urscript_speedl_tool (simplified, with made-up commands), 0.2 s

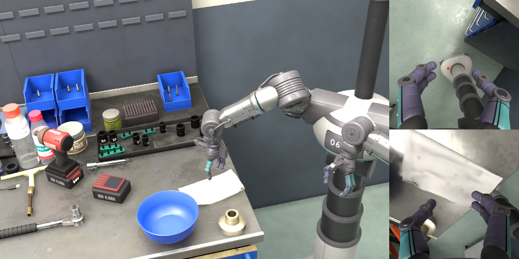R 1 903 1036, 0 100 0, 56 0 83, 45, tips 0 -29 97, 8 27 97, -8 27 97. L 313 853 891, -23 97 -12, -59 -5 80, 45, tips 0 29 96, 8 -27 97, -8 -28 97. Camera 985, -4 58 81, 100 7 0

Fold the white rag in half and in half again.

right: speedl(in_tool([0.024, -0.013, -0.003, 0.00, 0.00, 0.99]), a=5)
right: rq_move(116)
right: set_thumb([0.000, 0.000, 0.000])
right: set_index([0.000, 0.000, 0.000])
right: set_middle([0.000, 0.000, 0.000])
left: speedl(in_tool([0.000, 0.000, 0.000, 0.00, 0.00, 0.00]), a=5)
left: rq_move(116)
left: set_thumb([0.000, 0.000, 0.000])
left: set_index([0.000, 0.000, 0.000])
left: set_middle([0.000, 0.000, 0.000])
